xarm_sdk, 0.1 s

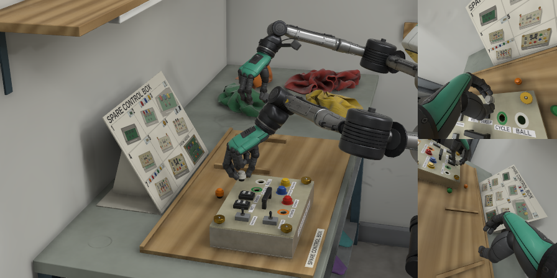R 662 -198 185, 0 -1 -100, 54 84 -1, 37, tips 15 21 124, 23 72 125, 6 73 125, -10 40 66, -21 39 60. L 593 212 124, 0 0 -100, -89 -45 0, 17, tips 15 -30 124, 24 -62 125, 7 -62 125, -10 -42 57, -22 -41 52. Base. Camera 162 1782 898, 29 -88 -38, -95 -31 -2
right.set_servo_cartesian([662.1, -198.2, 184.6, -179.6, 0.0, 147.2])
right.set_gripper_position(325)
right.move_thumb(14.9, 21.0, 124.0)
right.move_index(23.5, 72.5, 125.5)
right.move_middle(6.3, 72.8, 125.1)
right.move_ring(-9.8, 40.1, 65.9)
right.move_little(-21.4, 38.9, 59.6)
left.set_servo_cartesian([592.9, 211.7, 123.9, 180.0, 0.3, -63.0])
left.set_gripper_position(150)
left.move_thumb(14.9, -30.4, 124.0)
left.move_index(23.8, -62.3, 125.3)
left.move_middle(6.6, -62.5, 125.4)
left.move_ring(-9.9, -41.8, 56.6)
left.move_little(-21.7, -41.1, 51.6)
base.move(0.0, 0.0, 0.0)

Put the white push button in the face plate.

right.set_servo_cartesian([662.1, -198.3, 184.8, -179.7, 0.1, 147.2])
right.set_gripper_position(326)
right.move_thumb(15.0, 20.9, 124.0)
right.move_index(23.4, 72.5, 125.5)
right.move_middle(6.3, 73.3, 125.0)
right.move_ring(-10.0, 40.2, 65.7)
right.move_little(-20.9, 39.0, 59.1)
left.set_servo_cartesian([568.6, 168.8, 119.9, 179.5, 0.5, -61.1])
left.set_gripper_position(17)
left.move_thumb(16.1, -41.6, 120.8)
left.move_index(22.8, -56.5, 123.7)
left.move_middle(6.2, -57.1, 123.3)
left.move_ring(-10.1, -42.0, 56.5)
left.move_little(-21.3, -41.0, 51.6)
base.move(0.1, 0.0, 0.0)
